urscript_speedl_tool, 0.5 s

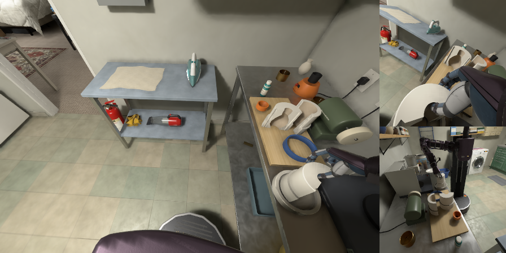R 384 416 164, -27 96 -3, 4 4 100, 31, tips 12 16 105, 20 59 105, 5 60 105, -8 36 47, -18 35 43. Base. Head 13 52. Camera 560, 0 79 62, 100 0 0

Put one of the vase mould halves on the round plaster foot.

speedl(in_tool([-0.004, -0.001, 0.020, 0.00, 0.00, 0.00]), a=5)
rq_move(206)
set_thumb([0.002, 0.001, -0.001])
set_index([0.000, 0.000, 0.000])
set_middle([0.000, 0.000, 0.000])
set_ring([0.000, 0.000, 0.000])
set_little([0.000, 0.000, 0.000])
set_base([0.000, 0.000, 0.000])
set_head([0.00, 0.00])
